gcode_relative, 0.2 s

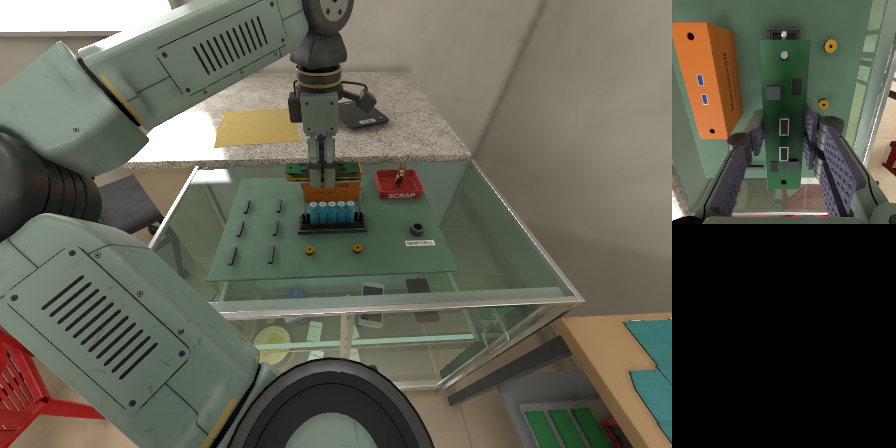R 633 4 160, 0 1 -100, -100 0 0, 33. Base. Head -3 47. Camera 236 -4 432, 69 -3 -73, -5 -100 0

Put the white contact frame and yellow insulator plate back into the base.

G91 G1 X0.6 Y-10.7 Z-11.3 A0.0 B0.0 C0.0 S28.3
